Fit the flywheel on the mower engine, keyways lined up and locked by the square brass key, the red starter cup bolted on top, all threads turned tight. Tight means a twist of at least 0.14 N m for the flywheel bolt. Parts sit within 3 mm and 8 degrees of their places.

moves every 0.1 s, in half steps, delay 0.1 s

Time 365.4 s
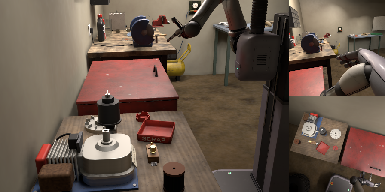C520 R535557625435552556551475582080t513490603i518589604m503590605r489590602e599502620

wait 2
Ri501500500r500491501
Rm501500500r500464495
Ri502500500m502500500r502447472
Rr502458456
Rr502482465
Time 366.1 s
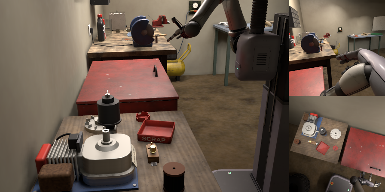C520 R535557625435552556551475582080t513490603i519589604m505590605r490542586e599502620

Rr501497483
Rr500499494
Rr500500495
R501494498
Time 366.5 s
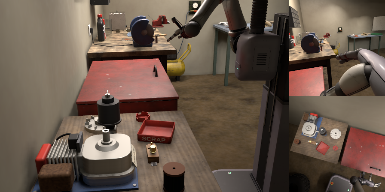C520 R535557625435552556551475582080t513489603i520589604m505590605r492533558e599502620

R501480498e500482500
R501460498e502464501
R500444500e502448501
R500440500e502442501
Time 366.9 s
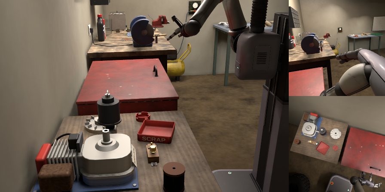C520 R535554625435552556551475582080t513489603i520589604m505590605r491533555e599498620

R500444500e498442499
R501458498e496454499
hold
hold
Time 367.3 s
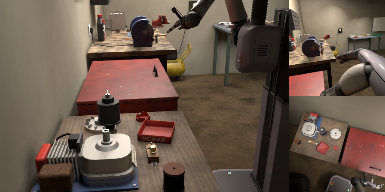C520 R535545625435552556551475582080t513489603i520589604m505590605r491533555e599490620

hold
hold
hold
B502506507
B506517519
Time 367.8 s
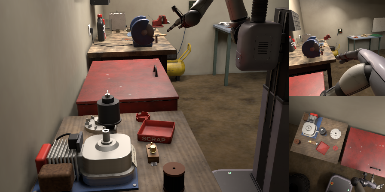C520 R535545625435552556551475582080t513489603i520589604m505590605r491533555e599490619

B510531534
B513543548
B515552559
B516559566
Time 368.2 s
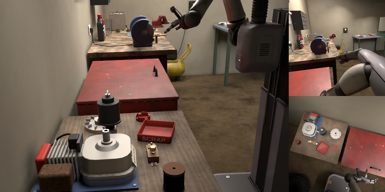C520 R527545600430552548542475587080t513489603i520589604m505590605r491533555e589490597

B517562569
B517562569
B516557565
B514551557
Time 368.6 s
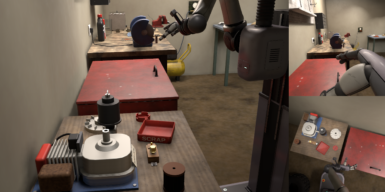C520 R519545551422552534524475594080t513489603i520589604m505590605r491533555e581490562

B512541546
B509529534
B505516519
B503506510
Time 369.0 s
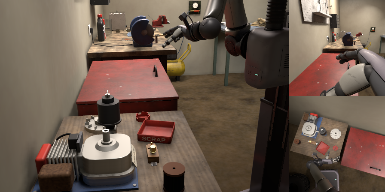C520 R519545519418552524512474596080t513489603i520589604m505590605r491533555e579490542

B505503514
B510507529
B516513546
B520517559
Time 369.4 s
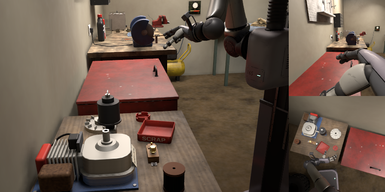C520 R519545512417552518506475597080t513489603i520589604m505590605r491533555e576490534

B523520567
B524521572
B524521573
B522520570
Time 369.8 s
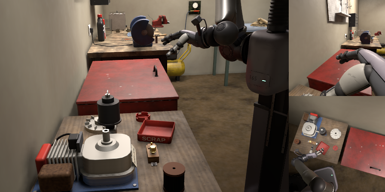C520 R519545477415552502487475596080t513489603i520589604m505590605r491533555e570490511

B520518562
B516514550
B512510536
B506505520
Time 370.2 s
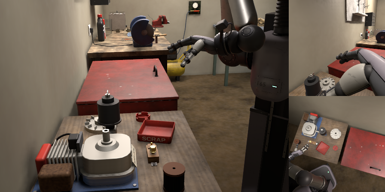C520 R525545448415552488471475592080t513489603i520589604m505590605r491533555e570490493

hold
hold
hold
hold
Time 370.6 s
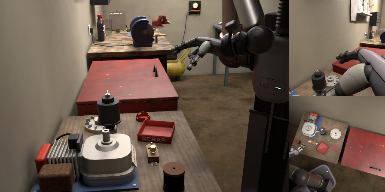C520 R526545446416552486469475592080t513489603i520589604m505590605r491533555e570490492

hold
hold
hold
R475494523500494494500t500504501i500494501m500496500
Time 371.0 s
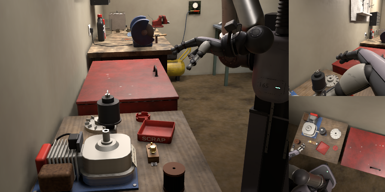C520 R526545446416552486469475592080t513489603i520589604m505590605r491533555e570490492

R450490543500486487500t500512501i500485501m500488500
R421496569501480481500m500488500
R405510582501478479500t500511500i500496500m500489500e411510629
R401528587501478479500t500504500i500498500m500495500e383536636
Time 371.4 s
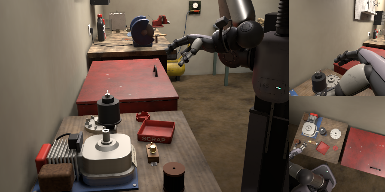C520 R517544453421557480461477589063t513501604i520575605m505578605r491533555e562488506

R401544583503480482500t500504500i500497500m500498500e365566640
R404556580503480482500t500513500i500492500m500495500r500501498e364596642
R407564578502482484500t500504500i500499500m500498500r500501500e368630643
R408568577500484483500t500498500i500502500m501500500r500500501e375670648
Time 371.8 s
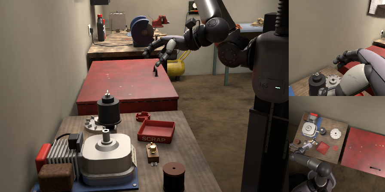C520 R502551466430566472449481584048t513510605i520570606m505572605r491534554e541501529

R409568577500484483500m500502500e392716641
R408570577500484483500t500496500e420756630
R408572577500486483500e454780607
R410574575500486483500
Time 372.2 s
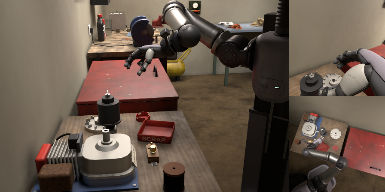C520 R487562478440573466439486578055t513506605i520574606m505574605r492534556e526538550

R411578578502488484500e527726555
R413580579502488484500e547664545
R416586576504488484500e553606541
R420592571501488485500e552568538
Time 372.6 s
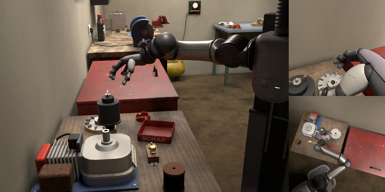C520 R473574490451578462432493573055t513505605i520574606m505574605r492534556e531568559

R427598565500490487500e545550529
R434604557500490489500e540544524
R444608547502492490500e529536513
R457602535501492492500
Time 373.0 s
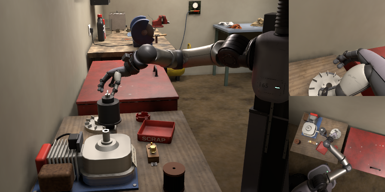C520 R461590500459582459427498569055t513505605i520574606m505574605r492534556e537576563

R471588526500496494500
R484558513
R493530506
hold
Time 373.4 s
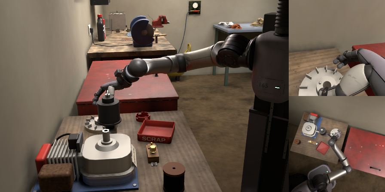C520 R456604504463583459426500567055t513505605i520574606m505574605r492534556e539578564

hold
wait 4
R503496497
hold
hold
